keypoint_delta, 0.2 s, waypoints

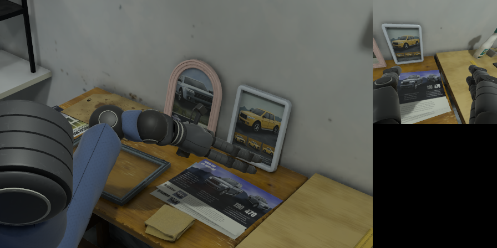R 118 873 1317, 72 52 46, 56 -6 -83, 152, tips 0 -92 177, 15 90 178, -15 90 178. Camera 1064, 1 52 85, 100 -1 0

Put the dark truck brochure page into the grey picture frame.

R497531527464510503493517525t500500500i500500500m500500500
